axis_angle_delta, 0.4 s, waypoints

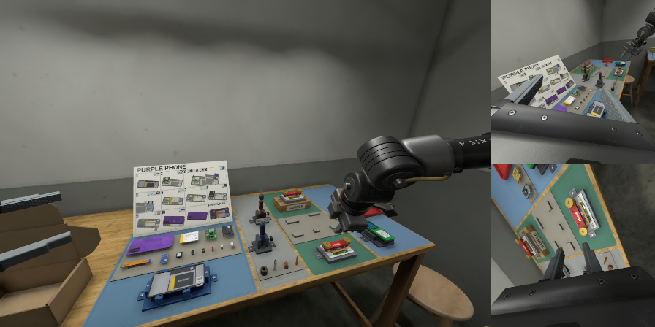R 433 -471 165, 43 -25 -87, -78 37 -50, 35. L 534 204 310, 46 -88 -7, -84 -41 -36, 110. Base. Camera 136 -36 510, 88 -36 -31, -38 -92 0

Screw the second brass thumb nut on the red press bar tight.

done
